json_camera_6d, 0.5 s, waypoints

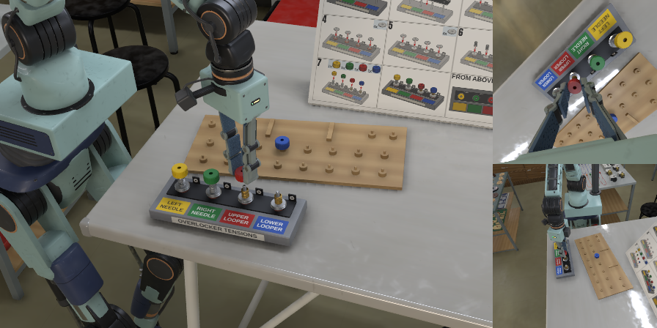R -6 4 1209, 8 77 63, -66 -43 61, 24. Base. Camera 870, -8 -77 -63
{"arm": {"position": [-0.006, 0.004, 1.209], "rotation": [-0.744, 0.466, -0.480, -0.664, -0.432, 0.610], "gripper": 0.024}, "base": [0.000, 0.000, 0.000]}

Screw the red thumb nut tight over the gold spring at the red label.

{"arm": {"position": [-0.004, 0.020, 1.222], "rotation": [-0.743, 0.473, -0.474, -0.664, -0.430, 0.612], "gripper": 0.017}, "base": [0.000, 0.000, 0.000]}
